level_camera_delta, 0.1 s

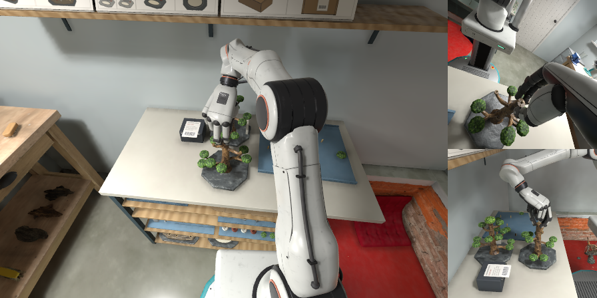R 9 560 542, 0 100 -1, -37 0 -93, 16, tips 20 48 176, 34 85 178, 9 85 177, -15 61 79, -31 59 72. Base. Camera 786, 0 76 65, 100 0 0

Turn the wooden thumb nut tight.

R500501500501498501485t503507498i499496499m500497499r500501500l501500500
